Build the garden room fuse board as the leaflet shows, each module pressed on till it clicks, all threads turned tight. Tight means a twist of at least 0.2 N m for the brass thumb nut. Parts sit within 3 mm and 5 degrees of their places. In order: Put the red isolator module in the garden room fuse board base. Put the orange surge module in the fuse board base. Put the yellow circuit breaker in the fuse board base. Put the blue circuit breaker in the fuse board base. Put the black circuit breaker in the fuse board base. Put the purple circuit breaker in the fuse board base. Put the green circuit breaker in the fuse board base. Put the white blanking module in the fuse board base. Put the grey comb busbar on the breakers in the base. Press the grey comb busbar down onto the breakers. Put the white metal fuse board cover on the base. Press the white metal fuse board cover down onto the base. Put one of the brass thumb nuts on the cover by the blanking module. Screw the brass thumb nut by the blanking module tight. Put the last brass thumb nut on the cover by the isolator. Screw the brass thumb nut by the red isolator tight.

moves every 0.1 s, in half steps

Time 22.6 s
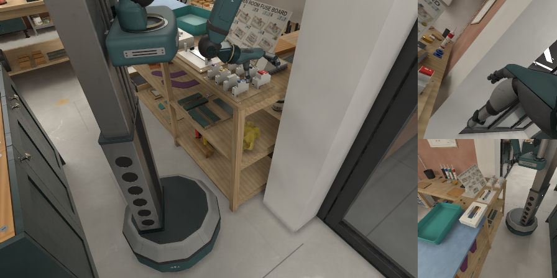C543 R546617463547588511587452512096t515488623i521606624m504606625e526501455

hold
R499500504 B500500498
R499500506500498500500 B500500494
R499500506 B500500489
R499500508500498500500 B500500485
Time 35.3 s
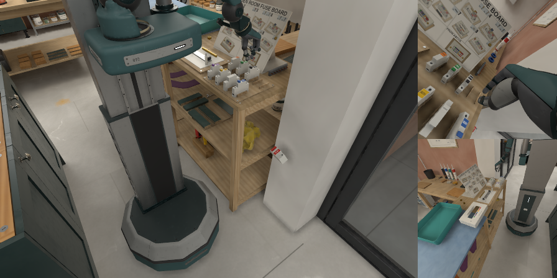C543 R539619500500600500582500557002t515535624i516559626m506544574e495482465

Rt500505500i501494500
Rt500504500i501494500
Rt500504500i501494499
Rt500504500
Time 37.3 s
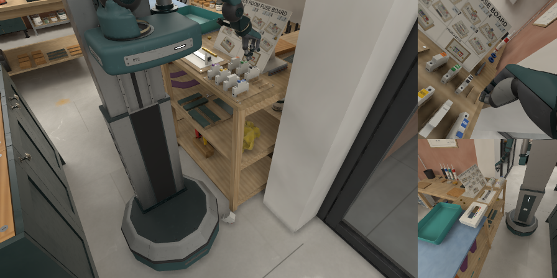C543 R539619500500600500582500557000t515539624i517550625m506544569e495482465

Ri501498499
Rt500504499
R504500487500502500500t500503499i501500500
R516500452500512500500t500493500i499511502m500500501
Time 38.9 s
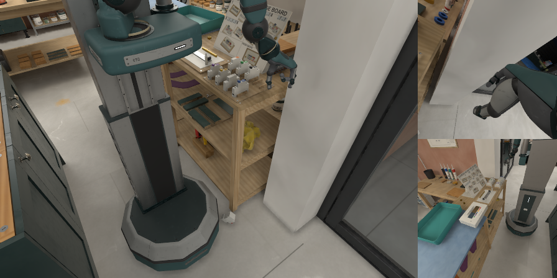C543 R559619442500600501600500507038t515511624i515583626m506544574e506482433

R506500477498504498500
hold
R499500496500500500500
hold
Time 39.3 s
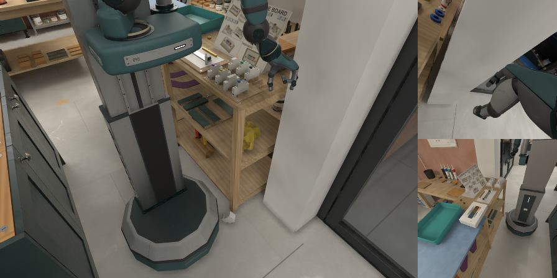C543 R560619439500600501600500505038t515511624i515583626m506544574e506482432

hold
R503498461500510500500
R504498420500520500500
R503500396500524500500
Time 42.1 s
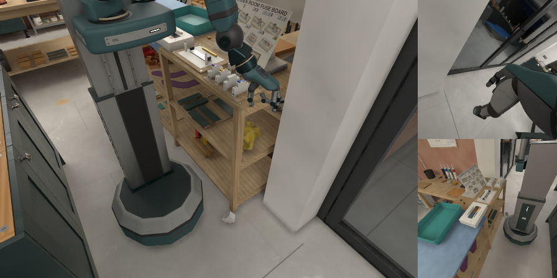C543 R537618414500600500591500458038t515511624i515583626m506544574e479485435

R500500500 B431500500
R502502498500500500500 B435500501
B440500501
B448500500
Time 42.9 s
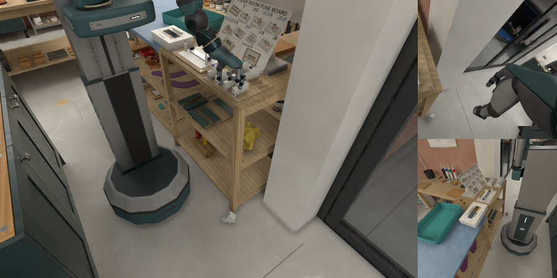C543 R515618446500600500591500458038t515511624i515583626m506544574e455485469

hold
hold
hold
R498498502
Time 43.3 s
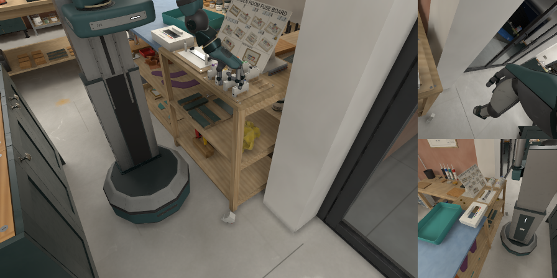C543 R515619446500600500591500458038t515511624i515583626m506544574e455485470

hold
hold
hold
hold
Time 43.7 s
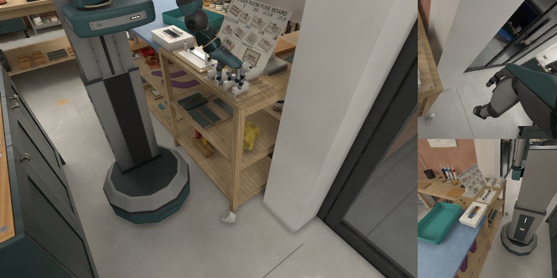C543 R515619446500600500591500458038t515511624i515583626m506544574e455485470

R500504500
R500512500e500512500
R500520500e498520500
R500524500e498526500
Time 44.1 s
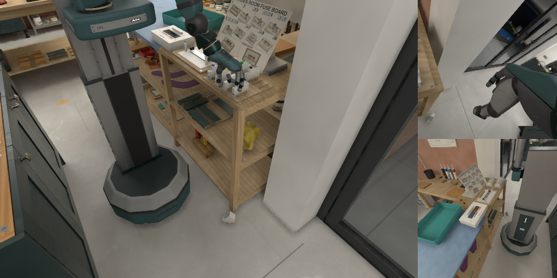C543 R515622446500600500591500458038t515511624i515583626m506544574e455488470

R500530500e498530500
R500538500e500538500
R500544500e500544500
R500548500e502548500
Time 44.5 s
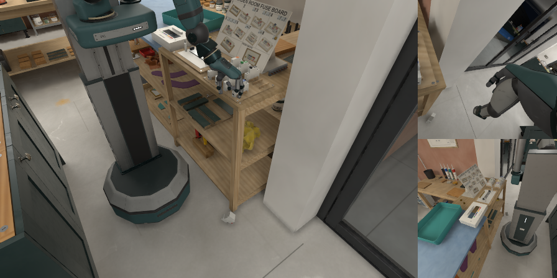C543 R515629446500600500591500458038t515511624i515583626m506544574e455495470

R498556500e506552497
R498552500e506550497
R500544500e502544500
R500540500e500542500
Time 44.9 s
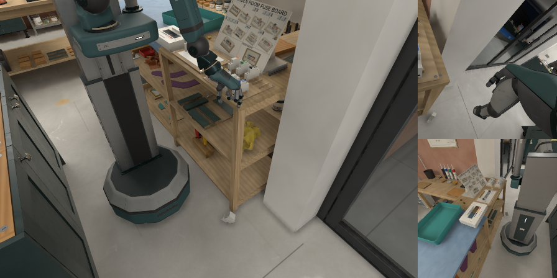C543 R515640447500600500591500458038t515511624i515583626m506544574e456505469

R500542500e500542500
R500540498e498540500
R500540498e498542500
R500542500e500544500
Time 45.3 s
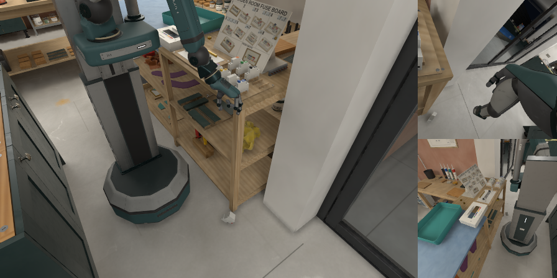C543 R515649446500600500591500458038t515511624i515583626m506544574e456514469

R500542500e500544500
R500544500e500544500
R498544500e500544500
R498542500e500542500
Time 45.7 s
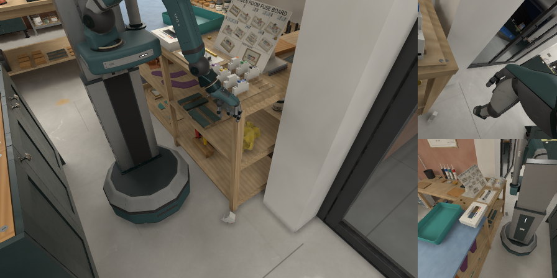C543 R515658446500600500591500458038t515511624i515583626m506544574e456523469

R500540500e500540500
R500540500e500542500
R500542500e500542500
R500542500e500542500
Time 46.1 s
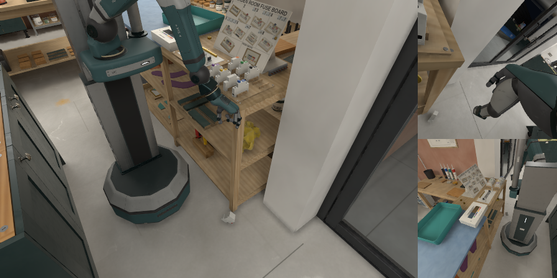C543 R515666446500600500591500458038t515511624i515583626m506544574e456532469

R500540500e500542500
R500540500e500542500
R500542500e500542500
R500542500e500542500
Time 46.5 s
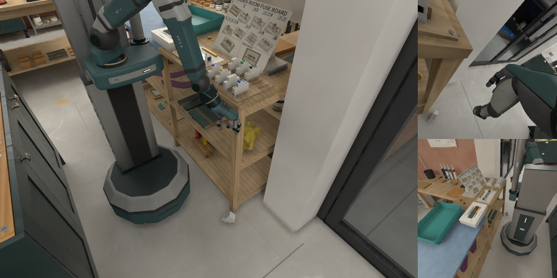C543 R515674446500600500591500458038t515511624i515583626m506544574e456540469

R500540500e498542500
R500542500e500544500
R500544500e500544500
R500546500e500544500
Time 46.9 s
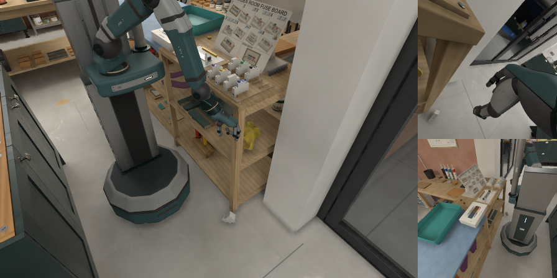C543 R515683446500600500591500458038t515511624i515583626m506544574e456549469

R500546500e500546500
R500546500e500546500
R500544500e500544500
R500544500e500544500
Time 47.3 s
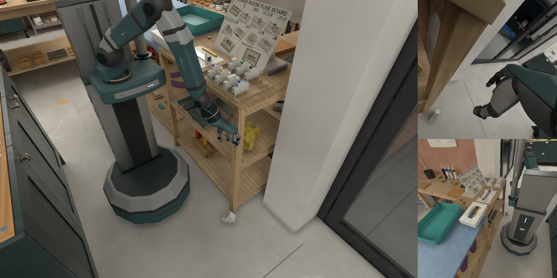C543 R515693447500600500591500458038t515511624i515583626m506544574e456559469

R498544500e500544500
R500544500e500544500
R500542500e500544500
R500542500e500542500
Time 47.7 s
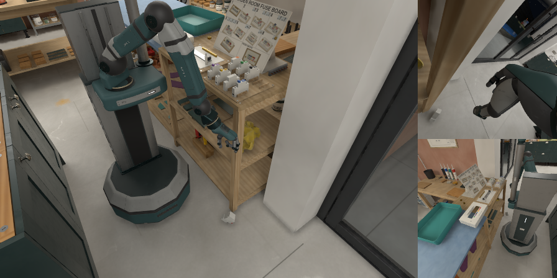C543 R515702447500600500591500458038t515511624i515583626m506544574e456568469

R500540500e500542500
R500542500e500542500
R500542500e500542500
R500542500e500542500
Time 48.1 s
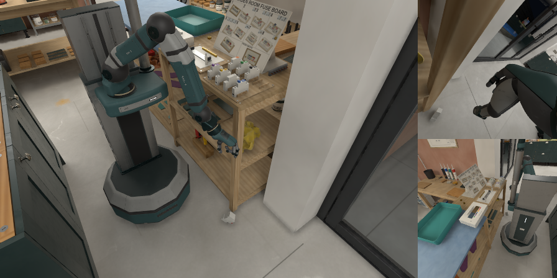C543 R515710447500600500591500458038t515511624i515583626m506544574e456576469

R500538498e498540500
R500532498e494536501
R498526500e494528503
R498520500e496522503
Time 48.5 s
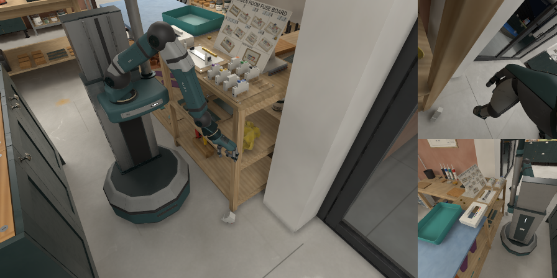C543 R515717446500600500591500458038t515511624i515583626m506544574e455584470

R500512500
R500506500
hold
hold
hold
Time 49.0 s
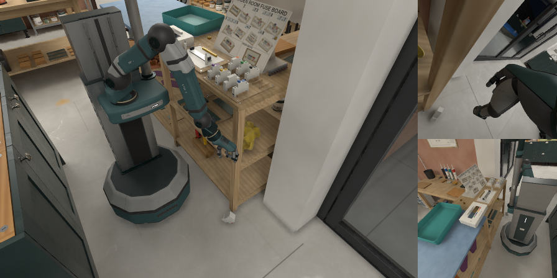C543 R515718446500600500591500458038t515511624i515583626m506544574e455585470

hold
R500504500
R500510500e500510500
R500518500e498518500
R500524500e498524500
